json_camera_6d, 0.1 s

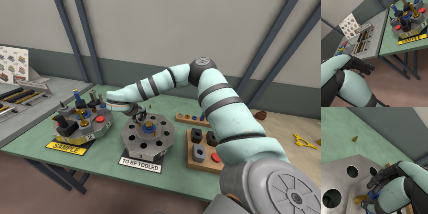R -107 68 541, -8 79 61, 60 -45 66, 19, tips 13 24 104, 20 55 105, 5 55 105. L -398 176 -10, -8 79 61, 58 54 -62, 81, tips 13 10 103, 18 -89 104, 3 -90 105. Base. Head -36 31. Camera 1367, 8 -79 -61
{"right": {"position": [-0.107, 0.068, 0.541], "rotation": [-0.792, -0.422, 0.440, 0.605, -0.449, 0.658], "gripper": 0.019, "thumb": [0.013, 0.024, 0.104], "index": [0.020, 0.055, 0.105], "middle": [0.005, 0.055, 0.105]}, "left": {"position": [-0.398, 0.176, -0.010], "rotation": [0.812, -0.301, 0.500, 0.578, 0.536, -0.616], "gripper": 0.081, "thumb": [0.013, 0.010, 0.103], "index": [0.018, -0.089, 0.104], "middle": [0.003, -0.090, 0.105]}, "base": [0.000, 0.000, 0.000], "head": [-0.623, 0.543]}

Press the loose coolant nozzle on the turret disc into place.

{"right": {"position": [-0.109, 0.080, 0.548], "rotation": [-0.792, -0.422, 0.440, 0.605, -0.449, 0.658], "gripper": 0.018, "thumb": [0.012, 0.024, 0.104], "index": [0.020, 0.055, 0.106], "middle": [0.005, 0.055, 0.105]}, "left": {"position": [-0.398, 0.176, -0.010], "rotation": [0.812, -0.301, 0.500, 0.578, 0.535, -0.616], "gripper": 0.081, "thumb": [0.013, 0.010, 0.103], "index": [0.018, -0.089, 0.104], "middle": [0.003, -0.090, 0.105]}, "base": [0.000, 0.000, 0.000], "head": [-0.623, 0.543]}
